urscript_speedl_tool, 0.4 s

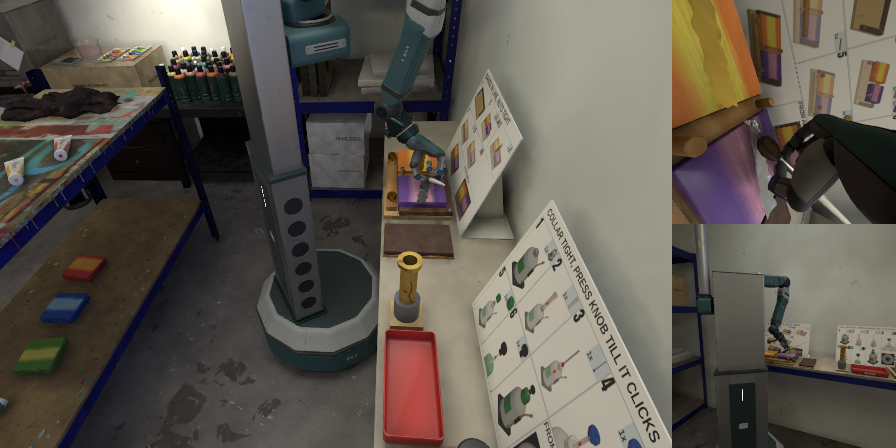R 221 661 960, -2 85 -53, 100 3 1, 1, tips 19 35 106, 19 56 108, 7 45 63. Base. Camera 735, -4 64 77, 100 6 0

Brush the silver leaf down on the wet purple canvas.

speedl(in_tool([-0.014, -0.001, -0.025, 0.00, 0.00, 0.00]), a=5)
rq_move(255)
set_thumb([0.000, 0.000, 0.000])
set_index([0.000, 0.000, 0.000])
set_middle([0.000, 0.000, 0.000])
set_base([0.000, 0.000, 0.000])
